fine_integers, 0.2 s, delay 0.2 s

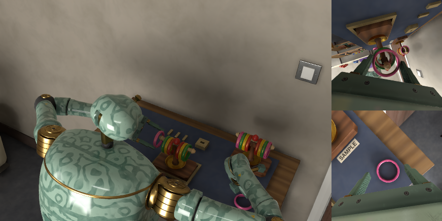R 427 -390 915, 30 -18 -93, -52 -86 0, 95. L 456 32 986, 21 -91 -37, 86 0 50, 74. Base. Camera -607 -587 2085, 70 38 -61, 50 -86 3
42746,-38992,91454,28871,-8027,5316,9503,45634,3211,98613,16214,11432,-5066,7420,0,0,0

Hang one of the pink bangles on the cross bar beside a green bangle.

42746,-38999,91448,28876,-8028,5314,9503,45633,770,97723,16223,11370,-5110,7082,11,-4,-1
